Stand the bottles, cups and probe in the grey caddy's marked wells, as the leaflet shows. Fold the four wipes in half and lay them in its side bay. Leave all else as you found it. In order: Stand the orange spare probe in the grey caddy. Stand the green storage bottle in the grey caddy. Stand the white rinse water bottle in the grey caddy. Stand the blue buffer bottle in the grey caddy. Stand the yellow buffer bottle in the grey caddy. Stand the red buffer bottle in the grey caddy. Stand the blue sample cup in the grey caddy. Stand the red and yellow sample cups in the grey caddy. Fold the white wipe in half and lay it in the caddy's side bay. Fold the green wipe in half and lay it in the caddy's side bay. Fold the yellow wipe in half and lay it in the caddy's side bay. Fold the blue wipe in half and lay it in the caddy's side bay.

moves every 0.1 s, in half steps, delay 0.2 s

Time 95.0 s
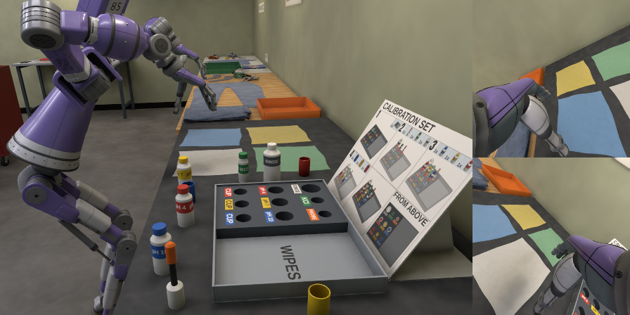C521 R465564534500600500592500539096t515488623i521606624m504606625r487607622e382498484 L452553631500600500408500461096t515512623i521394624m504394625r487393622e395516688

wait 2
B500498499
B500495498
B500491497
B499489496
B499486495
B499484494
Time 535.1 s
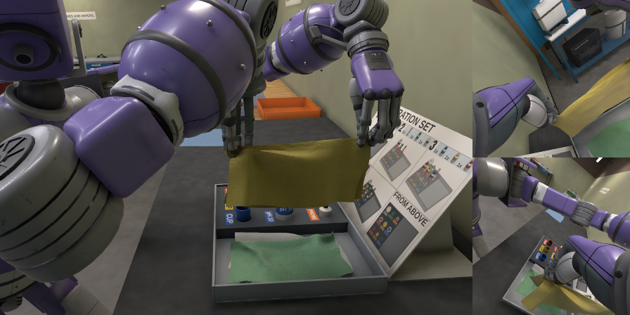C521 R497546388500600499496501600000t513542624i521548625m506552626r487547622e462531313 L552546390500600500496500600000t513459624i521451625m503452626r488453621e504528457

hold
hold
hold
hold
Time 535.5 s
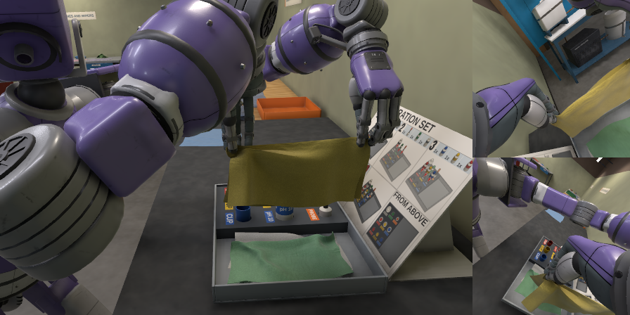C521 R497546388500600499496501600000t513542624i521548625m506552626r487547622e462531313 L552546390500600500496500600000t513459624i521451625m503452626r488453621e504528457

hold
hold
hold
hold
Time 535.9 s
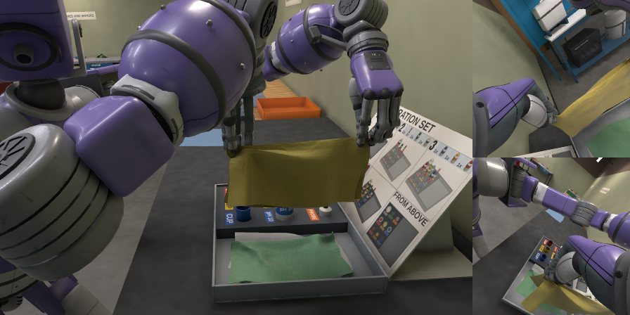C521 R497546388500600499496501600000t513542624i521548625m506552626r487547622e462531313 L552546390500600500496500600000t513459624i521451625m503452626r488453621e504528457

hold
hold
hold
hold
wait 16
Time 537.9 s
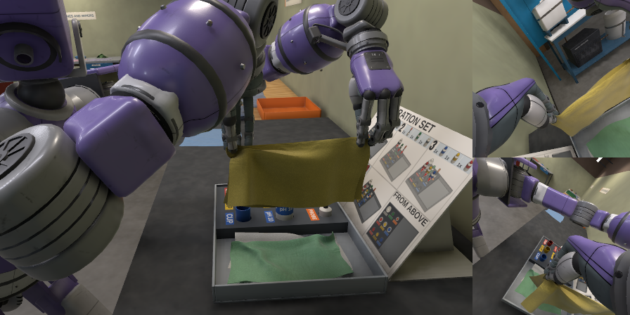C521 R497546388500600499496501600000t513542624i521548625m506552626r487547622e462531313 L552546390500600500496500600000t513459624i521451625m503452626r488453621e504528457

hold
hold
hold
hold
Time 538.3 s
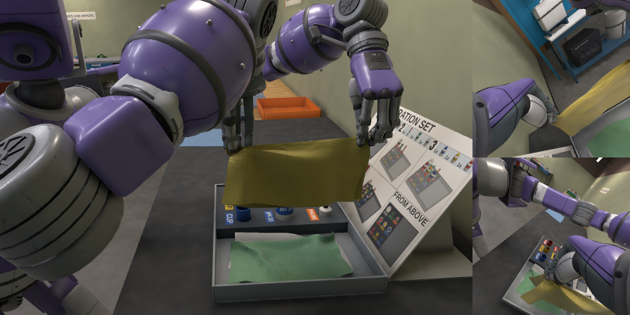C521 R497546388500600499496501600000t513542624i521548625m506552626r487547622e462531313 L552546390500600500496500600000t513459624i521451625m503452626r488453621e504528457

hold
hold
hold
hold
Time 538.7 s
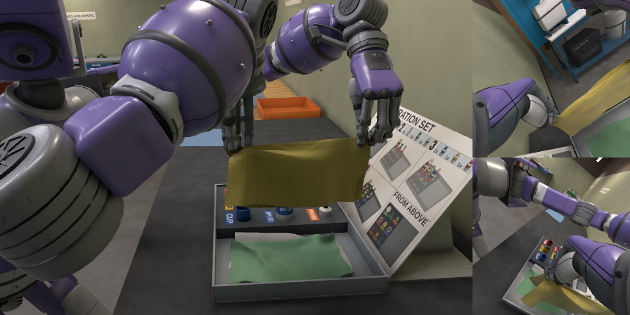C521 R497546388500600499496501600000t513542624i521548625m506552626r487547622e462531313 L552546390500600500496500600000t513459624i521451625m503452626r488453621e504528457

hold
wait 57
R501506494 L501506494
R501514487 L501514487
R501528474 L499528476
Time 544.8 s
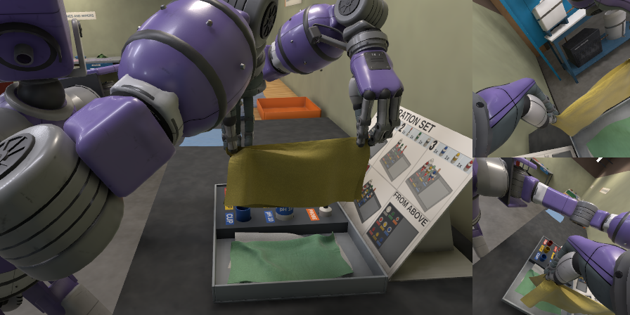C521 R497546388500600499496501600000t513542624i521548625m506552626r487547622e462531313 L552546390500600500496500600000t513459624i521451625m503452626r488453621e504528457

R501538467 L501538467
R500544460 L500544460
R502544459 L502546459
R501546457 L501546457
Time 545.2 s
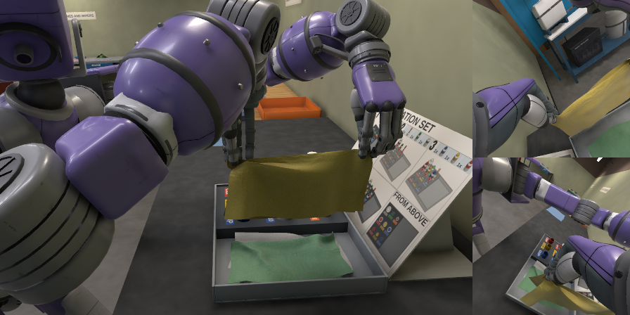C521 R498550385500600499496501600000t513542624i521548625m506552626r487547622e460535309 L552550387500600500496500600000t513459624i521451625m503452626r488453621e504531455

R501546457 L502546459
R501546457 L500546460
R500546460e473524473 L500548460
R501548464500500500500e475522476 L500548463
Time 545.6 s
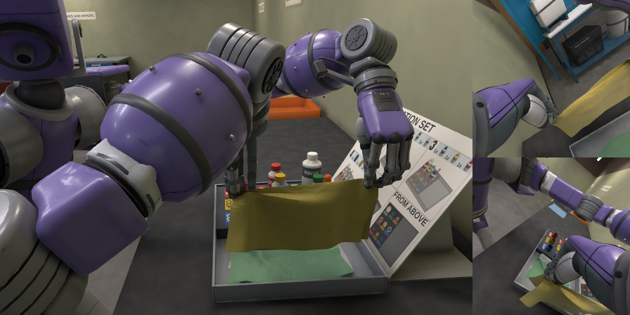C521 R498560375500600500497500600000t513542624i521548625m506552626r487547622e456542303 L552560377500600500496500600000t513459624i521451625m503452626r488453621e505535450

R502546469 L502546469
R502546479 L502544479
R501542487 L502542489e498514501
R499542498 L500542497e499516508
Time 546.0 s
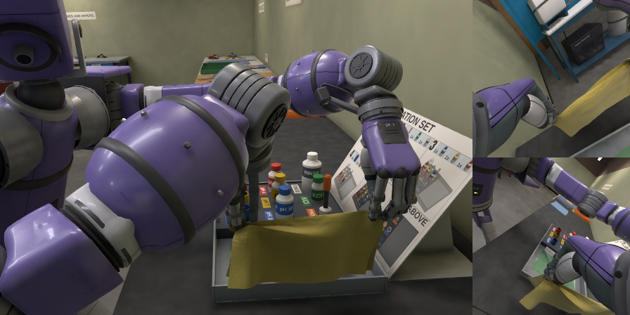C521 R498570368500600500496500600000t513542624i521548625m506552626r487547622e451547299 L552570370500600500496500600000t513459624i521451625m503452626r488453621e505540445

R500542503 L501542504
R500542510 L498542511
R499538516 L500538517
R499530526 L499530526
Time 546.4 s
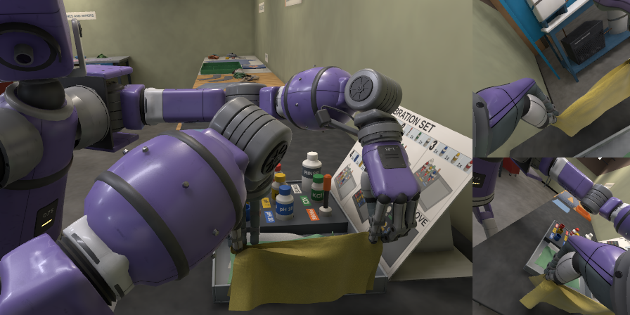C521 R498579366500600500496500600000t513542624i521548625m506552626r487547622e449551298 L552579368500600500496500600000t513459624i521451625m503452626r488453621e505544445

R499522533 L499522533
R498516538 L498516538
R497512540 L500510540
R498510538 L498508538
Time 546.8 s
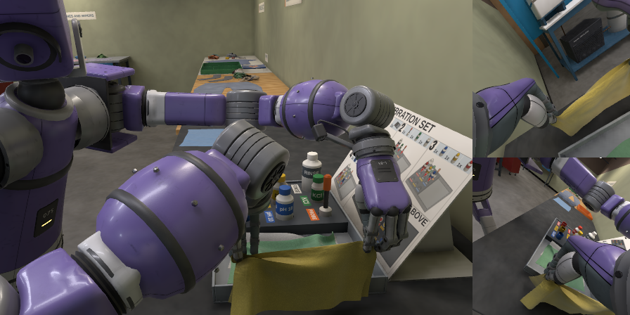C521 R498585370500600500496500600000t513542624i521548625m506552626r487547622e450555299 L552585372500600500496500600000t513459624i521451625m503452626r488453621e505548451

R497508540 L498510538
R500508540e517498517 L500510540
R498510538 L500510540
R498510538 L498510538503500500500
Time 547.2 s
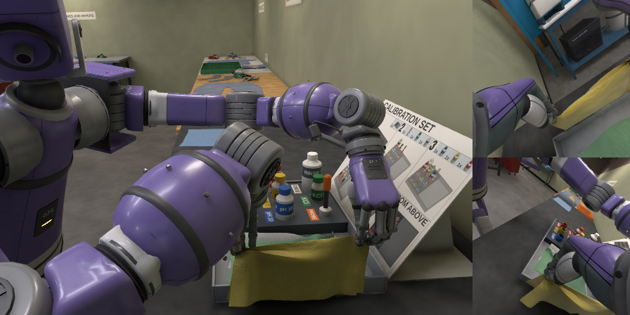C521 R498587379500600499496500600000t513542624i521548625m506552626r487547622e454556303 L552587381500600500496500600000t513459624i521451625m503452626r488453621e504550458

R498510538 L497512537
R499512536 L499510536506500501500e495496524
R497512537 L500512537506500501500e495494524
R497512537 L499510536507500500500
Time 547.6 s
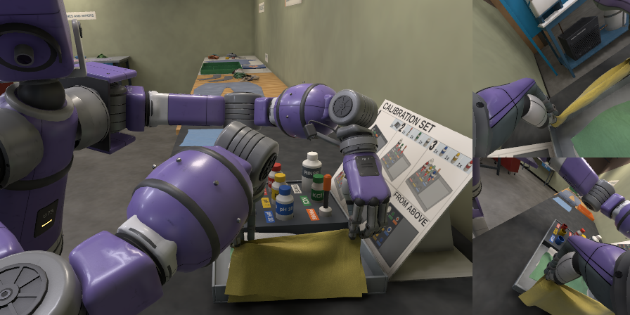C521 R497589387500600499496501600000t513542624i521548625m506552626r487547622e457557307 L552589389500600501496499600000t513459624i521451625m503452626r488453621e503552465

R497512537 L499514536506500501500
R499512536 L499514536506500501500
R501514534 L501514534506500501500
R499516533 L501514532
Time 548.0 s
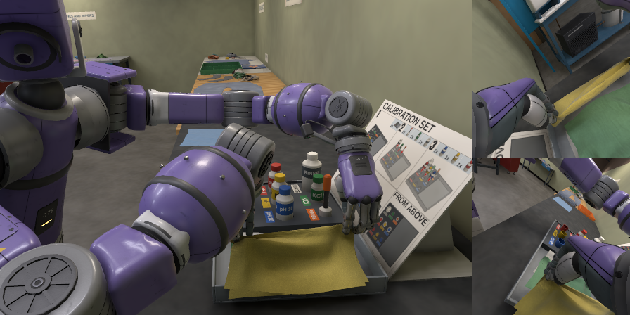C521 R497592393500600499496501600000t513542624i521548625m506552626r487547622e460558312 L551592396500600505496495600000t513459624i521451625m503452626r488453621e502551470

R499516528 L500516527504500499500
R497516527 L499518526504500499500
R499518526 L498518524506500501500
R499520523 L498518524
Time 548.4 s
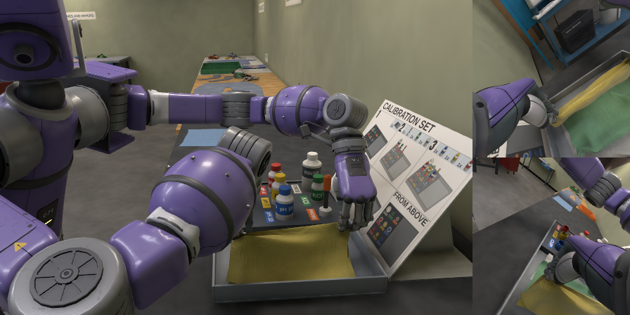C521 R497595401500600499496501600000t513542624i521548625m506552626r487547622e463560316 L551595403500600508496492600000t513459624i521451625m503452626r488453621e500552474

R499520523 L499520523503500500500
R499520523 L499522523504500499500
R499520523 L501522522
R499520518 L500520520503500500500
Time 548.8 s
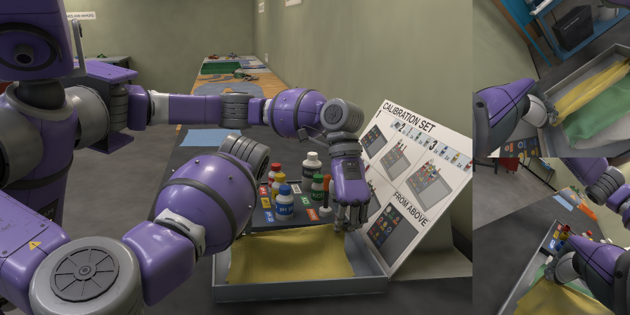C521 R497599406500600499496501600000t513542624i521548625m506552626r487547622e464562320 L551599408500599511496489599000t513459624i521451625m503452626r488453621e499554476

R499520518 L500518517503500500500t508460476
R499520516e504504509 L499518516
R499520516 L501520514
R499520513 L501522514
